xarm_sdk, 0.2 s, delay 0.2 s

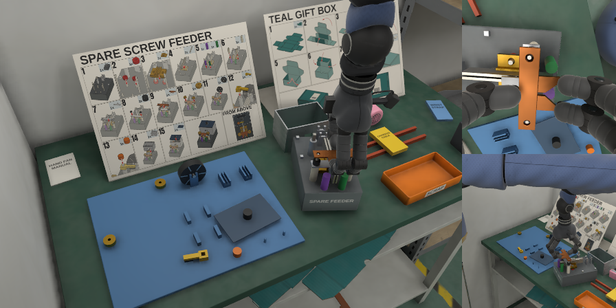R 554 -388 144, 1 -2 -100, -74 68 -2, 34, tips 0 -30 159, 15 27 160, -15 27 160. Base. Camera 268 198 734, 52 -51 -69, -69 -72 0
arm.set_servo_cartesian([554.1, -388.2, 144.0, -179.0, -0.4, -132.7])
arm.set_gripper_position(190)
arm.move_thumb(0.0, -29.6, 158.5)
arm.move_index(15.2, 27.1, 159.6)
arm.move_middle(-15.2, 26.9, 159.7)
base.move(0.0, 0.0, 0.0)

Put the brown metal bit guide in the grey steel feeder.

arm.set_servo_cartesian([554.1, -388.1, 135.8, -179.0, -0.4, -132.7])
arm.set_gripper_position(108)
arm.move_thumb(0.0, -25.6, 156.5)
arm.move_index(15.2, 24.0, 159.6)
arm.move_middle(-15.2, 24.7, 159.0)
